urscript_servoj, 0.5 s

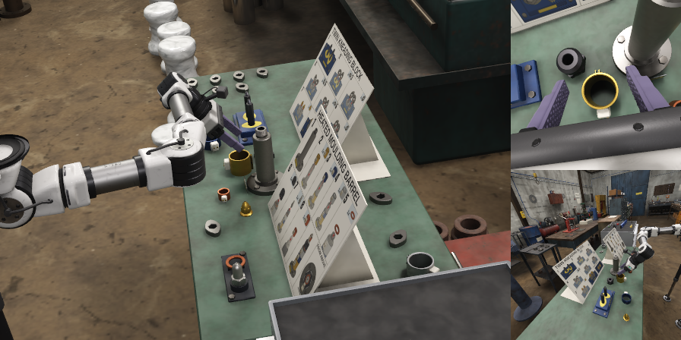R joints 9 87 -90 92 -133 95 97, 820 292 101, 62 -17 -77, -28 -96 -1, 72. Torso joints 616. Base. Camera 301 -1453 1166, 26 80 -54, 93 -36 -10
servoj([0.1599, 1.5125, -1.5742, 1.6018, -2.3227, 1.6617, 1.6979])
rq_move(88)
set_torso([0.616])
set_base([0.000, 0.000, 0.0000])

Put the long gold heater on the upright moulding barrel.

servoj([0.1311, 1.4890, -1.5968, 1.5664, -2.3447, 1.6688, 1.7400])
